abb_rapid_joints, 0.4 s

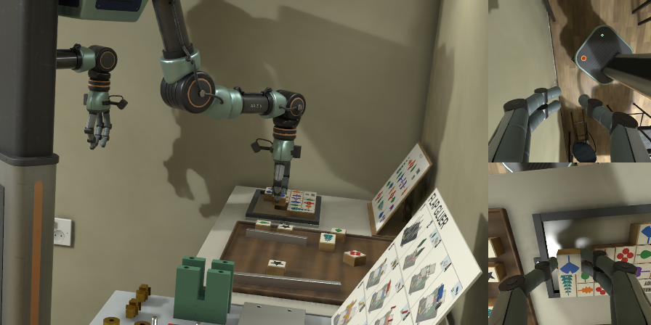R joints 13 1 75 1 -88 -42, 486 -244 62, 0 0 -100, 75 66 0, 31, tips 0 -25 145, 12 23 147, -12 24 146. L joints -37 -3 129 -3 -93 33, 221 230 118, 0 0 -100, -82 -58 0, 25, tips 0 22 145, 12 -21 146, -12 -21 146. Torso joints 894. Base. Camera -864 -1630 560, 65 73 -21, 76 -64 9
T_ROB_R: MoveAbsJ [12.9,0.9,75.2,0.8,-88.3,-41.5], vmax, fine, tool0;
T_ROB_R: g_MoveTo 31.0;
T_ROB_R: Set_thumb [0.0,-24.8,145.3];
T_ROB_R: Set_index [11.5,22.9,146.6];
T_ROB_R: Set_middle [-11.5,23.6,146.5];
T_ROB_L: MoveAbsJ [-36.6,-3.5,129.3,-3.0,-92.8,32.9], vmax, fine, tool0;
T_ROB_L: g_MoveTo 25.5;
T_ROB_L: Set_thumb [0.0,22.0,145.4];
T_ROB_L: Set_index [11.5,-20.6,146.3];
T_ROB_L: Set_middle [-11.5,-20.6,146.3];
Set_torso [893.6];
Set_base [0.0,0.0,0.0];

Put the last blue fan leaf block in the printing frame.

T_ROB_R: MoveAbsJ [14.2,1.1,68.7,0.9,-82.8,-41.7], vmax, fine, tool0;
T_ROB_R: g_MoveTo 16.0;
T_ROB_R: Set_thumb [0.0,-17.9,143.4];
T_ROB_R: Set_index [11.5,16.9,145.6];
T_ROB_R: Set_middle [-11.5,18.6,145.6];
T_ROB_L: MoveAbsJ [-36.5,-3.4,129.2,-2.9,-92.8,33.0], vmax, fine, tool0;
T_ROB_L: g_MoveTo 26.0;
T_ROB_L: Set_thumb [0.0,22.8,144.9];
T_ROB_L: Set_index [11.5,-20.7,146.2];
T_ROB_L: Set_middle [-11.5,-20.7,146.2];
Set_base [0.0,0.1,0.0];
